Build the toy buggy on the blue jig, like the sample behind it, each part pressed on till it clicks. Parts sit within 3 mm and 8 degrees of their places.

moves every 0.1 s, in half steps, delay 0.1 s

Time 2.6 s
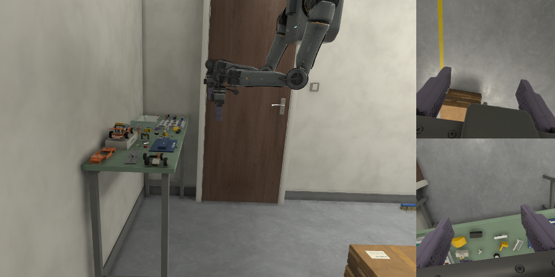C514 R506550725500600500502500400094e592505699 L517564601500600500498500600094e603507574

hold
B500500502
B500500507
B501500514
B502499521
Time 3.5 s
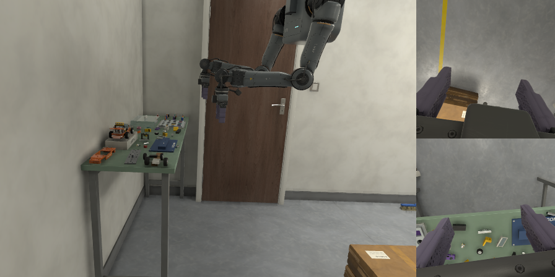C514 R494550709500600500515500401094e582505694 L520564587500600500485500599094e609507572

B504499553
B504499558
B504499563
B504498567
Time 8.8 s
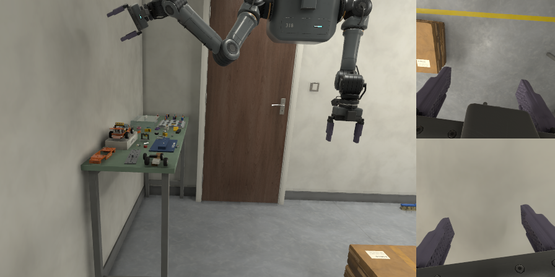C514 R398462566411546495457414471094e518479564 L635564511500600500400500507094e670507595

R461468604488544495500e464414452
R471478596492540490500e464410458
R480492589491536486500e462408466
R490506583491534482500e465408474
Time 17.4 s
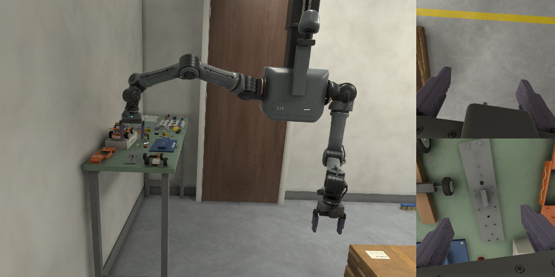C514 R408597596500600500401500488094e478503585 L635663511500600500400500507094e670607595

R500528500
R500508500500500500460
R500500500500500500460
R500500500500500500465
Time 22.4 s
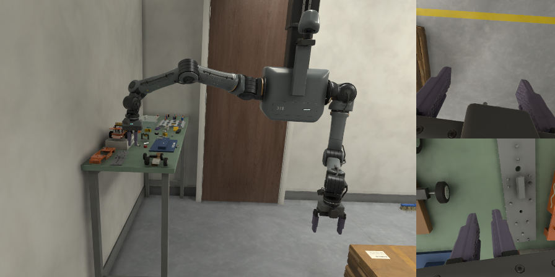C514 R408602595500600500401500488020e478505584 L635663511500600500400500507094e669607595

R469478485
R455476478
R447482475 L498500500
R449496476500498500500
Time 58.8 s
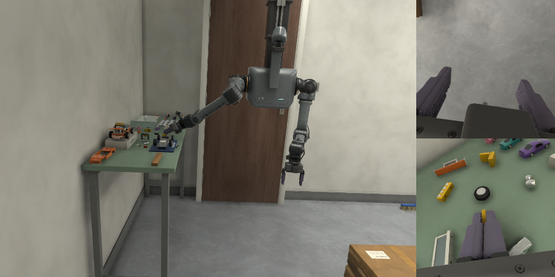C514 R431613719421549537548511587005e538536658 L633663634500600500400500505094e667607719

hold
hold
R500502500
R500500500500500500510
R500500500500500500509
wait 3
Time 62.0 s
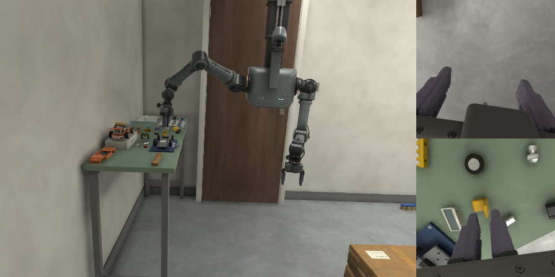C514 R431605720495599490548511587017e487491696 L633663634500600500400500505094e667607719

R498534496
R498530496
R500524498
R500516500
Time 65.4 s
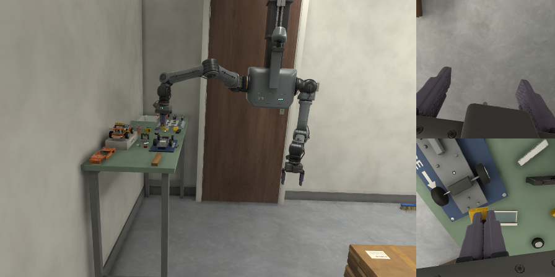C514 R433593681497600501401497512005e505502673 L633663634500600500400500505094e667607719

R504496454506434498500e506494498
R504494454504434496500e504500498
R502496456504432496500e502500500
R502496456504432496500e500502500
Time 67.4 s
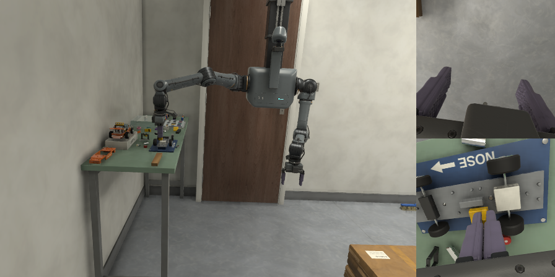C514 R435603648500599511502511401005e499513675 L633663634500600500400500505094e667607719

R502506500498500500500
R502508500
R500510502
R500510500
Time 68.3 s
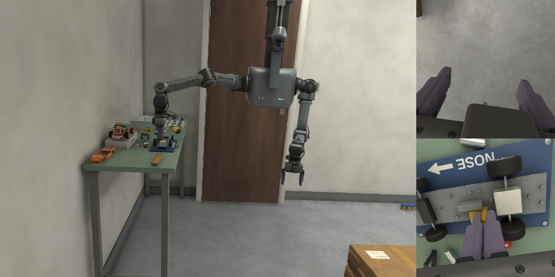C514 R435605648500599511502511401005e499515674 L633663634500600500400500505094e667607719

R502518504498500498500
R502524506
R502528508
R502530508
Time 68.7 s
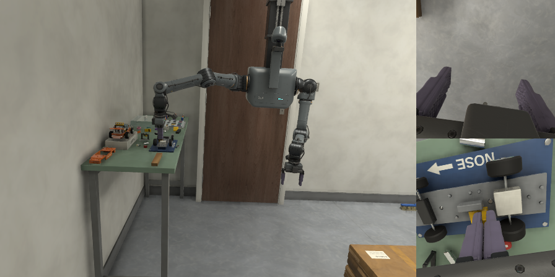C514 R435605648501599510503510401005e499515674 L633663634500600500400500505094e667607719

hold
R504530508498502500500
hold
hold
R502522506
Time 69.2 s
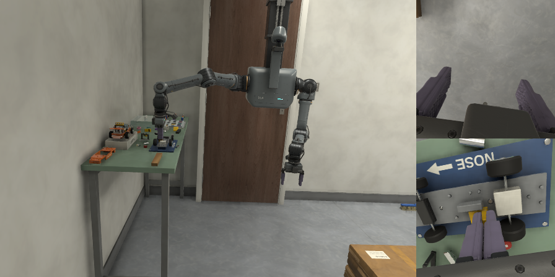C514 R435605648500599510502510401005e499515674 L633663634500600500400500505094e667607719

R502514504500500500500
R502508502
R500502500500500500510
R500500500500500500506
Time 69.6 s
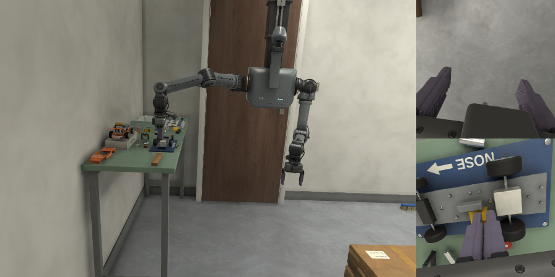C514 R435605648500599510503510401005e499515674 L633663634500600500400500505094e667607719

hold
hold
R500496500
R500474500500502500500
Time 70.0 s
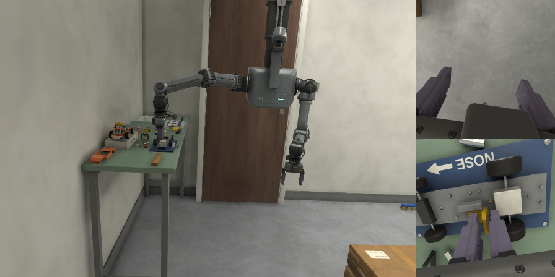C514 R435605648500599510503510401012e499515674 L633663634500600500400500505094e667607719

R496452504500506500500
R483450531500526502500
R469460562498548504505
R464478580498560506500e491458518
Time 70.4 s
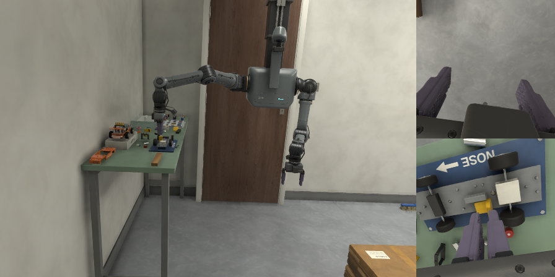C514 R433596653500600510488509401011e499507676 L633663634500600500400500505094e667607719

R462492588498566506500e485466523
R460498590498568506500
R458500588498566506500
R460502588498566506500
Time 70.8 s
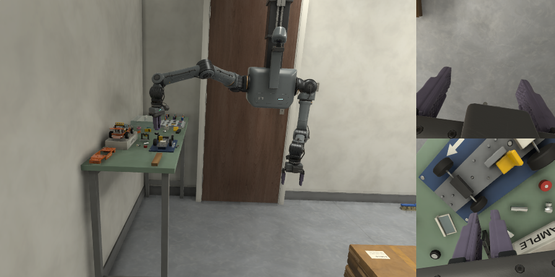C514 R424594672500600508441506420016e494501682 L633663634500600500400500505094e667607719

R460502588498566504500
R460504588496566504500
R458504588498566504500
R460504588498566504500
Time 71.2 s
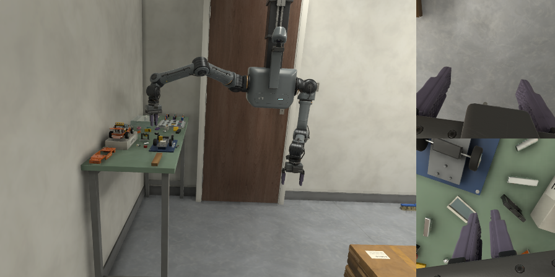C514 R415595692500600505409502459016e486498693 L633663634500600500400500505094e667607719

R460502588498566504500
R460502588498566502500
R460504586496566502500
R460504588498566504500
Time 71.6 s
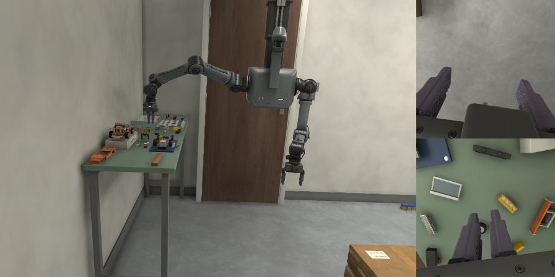C514 R407595712501600503400500510016e477497707 L633663634500600500400500505094e667607719

R460504588498566502500
R462506586498564502500
R462510582498562502500
R465516572498556502500
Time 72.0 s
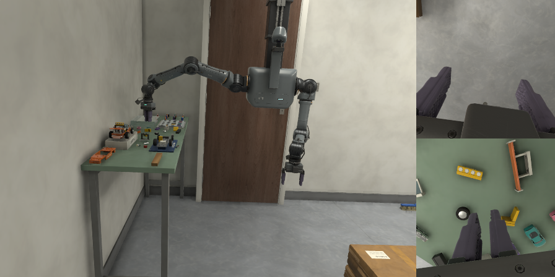C514 R398596731500600501418499557016e471499724 L633663634500600500400500505094e667607719

R473522559498546500500
R484530537498528500500
R493536518500514502500
R496524506
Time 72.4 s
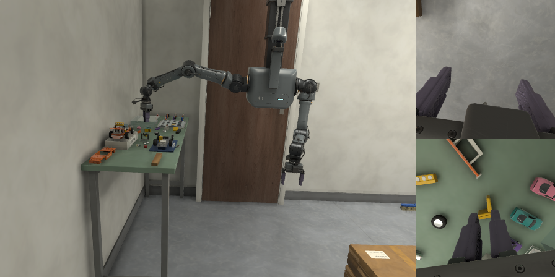C514 R393602743501600500438501579016e468506734 L633663635500600500400500505094e667607719

hold
hold
hold
R500516500
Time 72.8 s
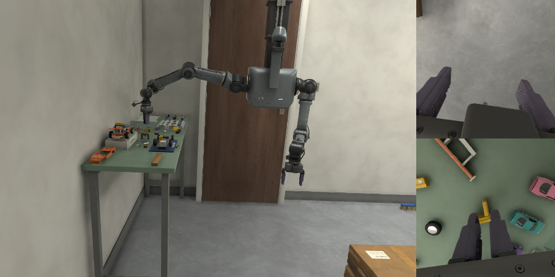C514 R393604743500600500439500579016e468506734 L633663634500600500400500505094e667607719

R500532500
R502538500
R502538500
R500536500
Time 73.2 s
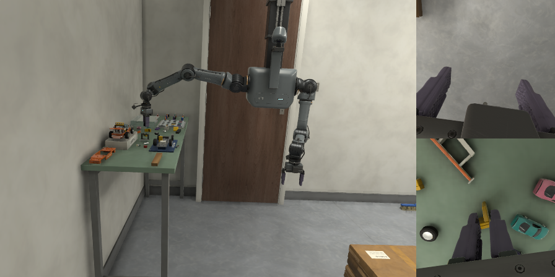C514 R393611743500600500439500579016e467511734 L633663634500600500400500505094e667607719

R498530500
R500522500
R500518500
hold
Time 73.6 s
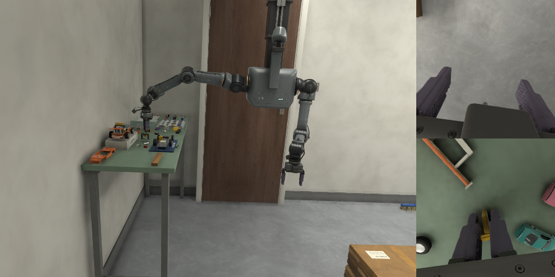C514 R393617743500600500439500579016e466515735 L633663634500600500400500505094e667607719

hold
hold
R500500500500500500483
hold
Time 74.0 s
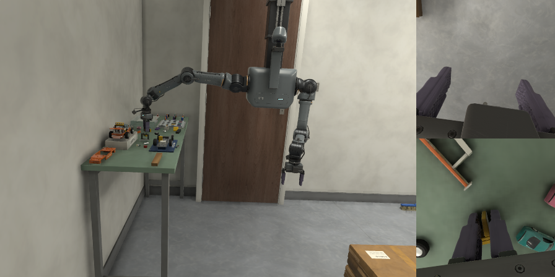C514 R393618743500600500439500579016e466515735 L633663634500600500400500505094e667607719

hold
hold
hold
hold
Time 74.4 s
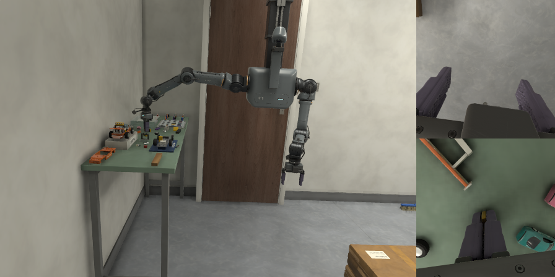C514 R393618743500600500439500579006e466515735 L633663634500600500400500505094e667607719

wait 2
R500478500
R500454498
R503434486498502504500
R513422473498504508500e524416459
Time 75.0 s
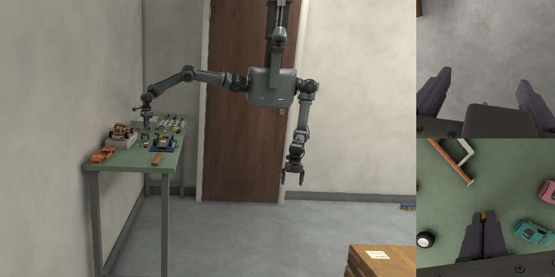C514 R393609742498600500440499580006e467508732 L633663635500600500400500505094e667607719

R525424447499510518500
R538436420497514526500
R547454404497514530500
R551470399498516534500
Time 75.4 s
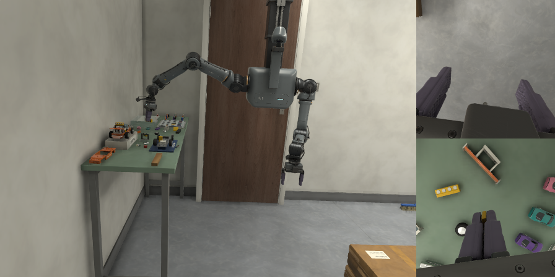C514 R401594726479598499448490585006e480487712 L633663634500600500400500505094e667607719

R551482399496518534500
R551488397494516534500e582460420
R553494395492516536500e583472426
R553496395490516537500e585488426
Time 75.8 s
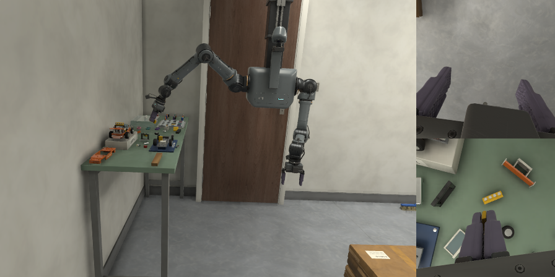C514 R412591702453588499464482591006e499477693 L633663634500600500400500505094e667607719

R551498395490514537500e585504428
R551498395490514537500e587514428
R553496395488514537500e598532421
R551494395486512537500e630566404
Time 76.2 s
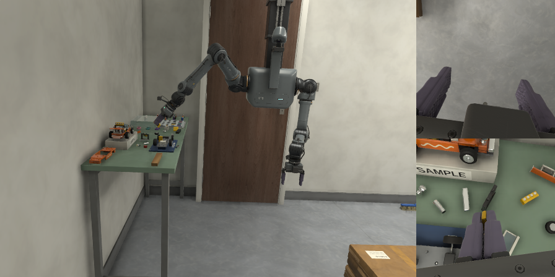C514 R423590679430571498479482596006e519481676 L633663634500600500400500505094e667607719

R553496397486512537500e656602402
R555498395484510535500e663620424
R555498395484510535500e650624453
R555496393484510537500
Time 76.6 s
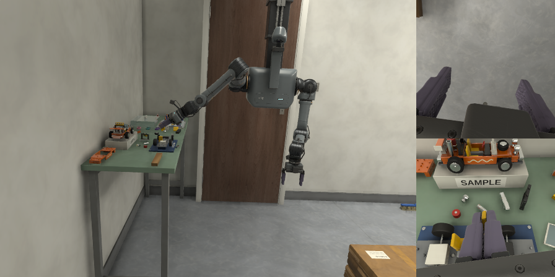C514 R435589656413549498491488599006e553505659 L634663634500600500400500505094e667607718

R555498393482508537500
R553504395482506537500
R553512397482504537500
R553522401482502535500
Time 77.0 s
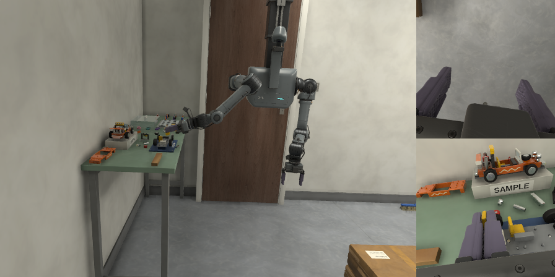C514 R447591632403523498498500600006e566525658 L633663634500600500400500505094e667607719

R548536412484502533500
R542548424487502529500
R530556449491500518500
R517558471494498510500
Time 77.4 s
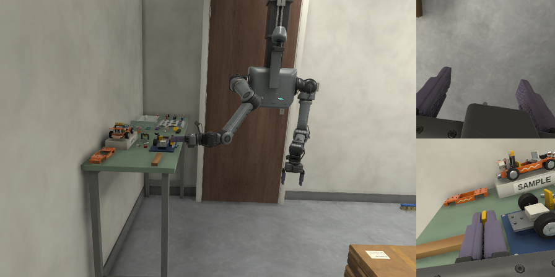C514 R457601615400502498499510599006e565550662 L633663634500600500400500505094e667607719

R503552488
R500540494
R498520498
hold
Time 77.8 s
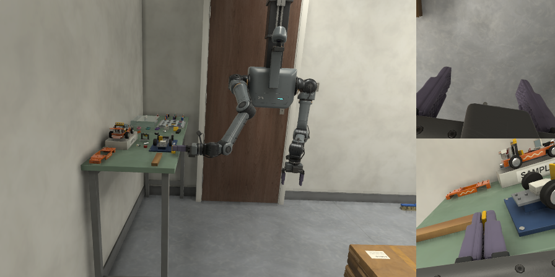C514 R457610614400500498498511599006e561560665 L633663634500600500400500505094e667607719

R500500498
hold
hold
R498504500
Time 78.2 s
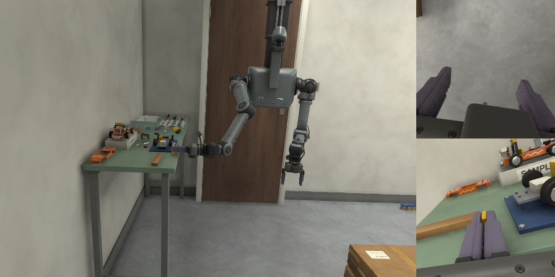C514 R457610614400501498498511599006e561560665 L633663634500600500400500505094e667607719

R498510500
R498512500
R500510500
R500508500
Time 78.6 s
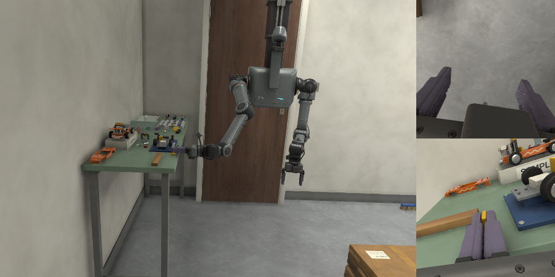C514 R457612614400501498498511599006e559562666 L633663634500600500400500505094e667607719

hold
R500502500
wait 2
R500502500500500500510
R500502500500500500509
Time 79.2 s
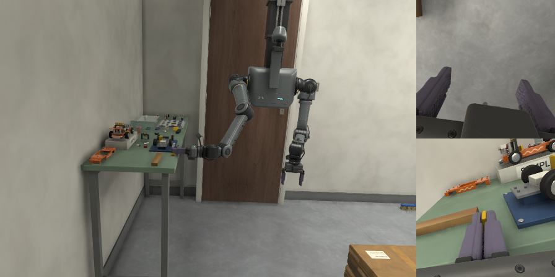C514 R457612614400500498498511599006e559563667 L633663634500600500400500505094e667607719

hold
hold
hold
hold
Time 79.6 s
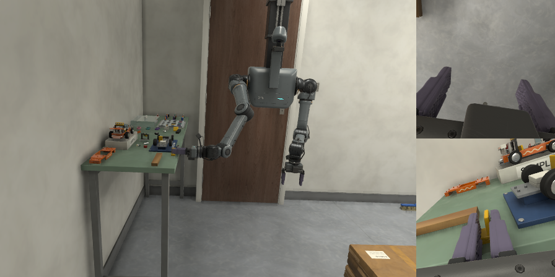C514 R457612614400500498498511599015e559563667 L633663634500600500400500505094e667607719

R514500501
R536496502500500498500
R542488500501498486500
R528478501502498466500e542378460
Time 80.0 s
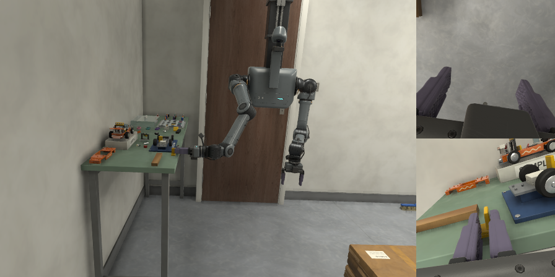C514 R463612614400505497497510599015e565557665 L633664635500600500400500505094e667607719

R508472500502498450500e520342457
R492474500503496442500e490332468
R486478503503496438500e473348483
R488482505503496436500e464372496
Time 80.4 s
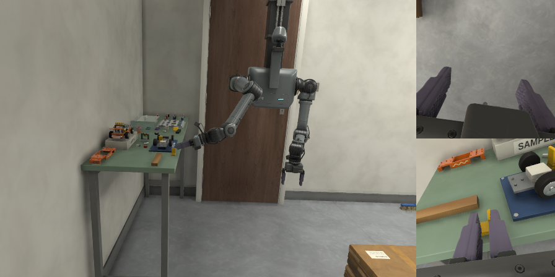C514 R462606614411545494499510600015e565523658 L633663634500600500400500505094e667607719

R490478504503496438500e458394504
R490476502503494438500e444416507
R490476502501494436500e428436507
R492474502501494436500e410448510
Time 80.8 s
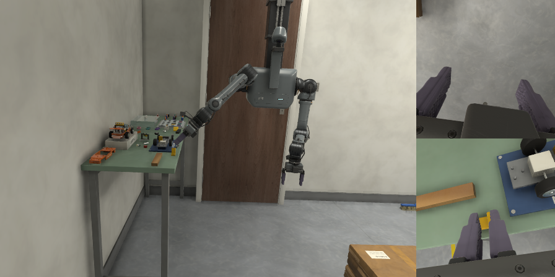C514 R460601615442581492499509600015e553503659 L633663634500600500400500505094e667607719

R494474502501492438500e389454517
R494476502501492442500e371462526
R492482502499494446500e371482532
R494492500500494454500e381506532
